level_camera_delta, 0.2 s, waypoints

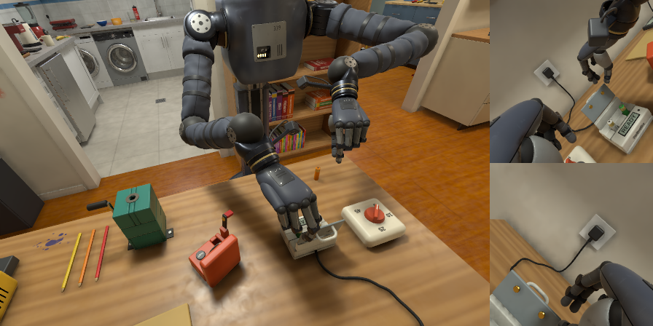R 87 380 256, 18 94 -29, 50 -35 -79, 16, tips 15 32 125, 23 62 126, 7 62 126, -10 40 66, -22 39 59. L 204 346 437, -4 94 -34, 12 34 93, 14, tips 15 -26 125, 15 -67 126, 7 -43 74, -10 -40 66, -21 -39 59. Camera 513, -4 63 77, 100 7 0

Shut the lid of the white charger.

R499524501499500500501t500500500i500500500m500499500r500500500l500500500 L500500500500500500499t500500500i500500500m500500500r500500500l500500500
